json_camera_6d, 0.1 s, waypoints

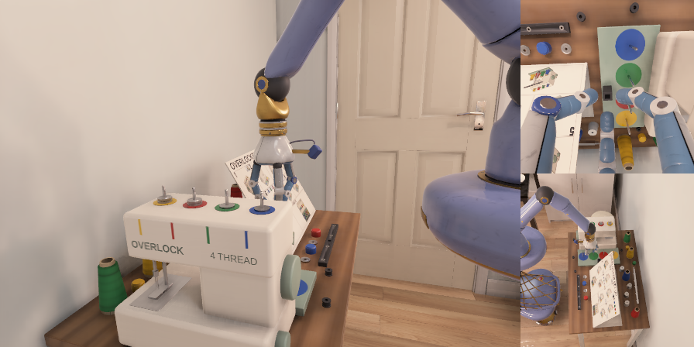R 33 63 709, 3 97 22, -79 16 -60, 26, tips 0 -21 146, 18 10 147, -19 11 147. Base. Camera 414, -4 -97 -23
{"arm": {"position": [0.033, 0.063, 0.709], "rotation": [0.617, 0.153, -0.772, -0.786, 0.162, -0.596], "gripper": 0.026, "thumb": [0.000, -0.021, 0.146], "index": [0.018, 0.010, 0.147], "middle": [-0.019, 0.011, 0.147]}, "base": [0.000, 0.000, 0.000]}

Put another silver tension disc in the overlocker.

{"arm": {"position": [0.073, 0.101, 0.758], "rotation": [0.483, 0.179, -0.857, -0.875, 0.139, -0.464], "gripper": 0.026, "thumb": [0.000, -0.021, 0.146], "index": [0.018, 0.010, 0.147], "middle": [-0.019, 0.011, 0.147]}, "base": [0.000, 0.000, 0.000]}
